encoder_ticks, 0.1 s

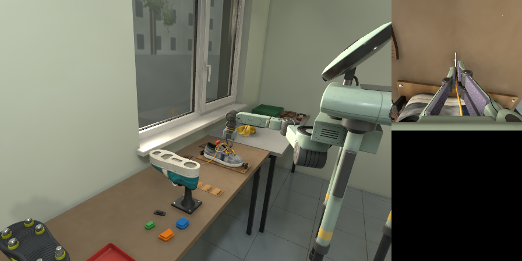R joints 71 90 -89 78 -90 90 88, 739 -322 798, 0 0 -100, -99 -16 0, 2. Torso joints 621. Base. Camera 157 1003 1439, 51 -79 -33, -83 -55 3
2856,3071,1033,2931,1024,3078,3044,2,621,0,0,2048

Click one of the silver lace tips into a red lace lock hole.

2898,3105,1083,2964,1058,3086,3049,0,621,0,0,2048
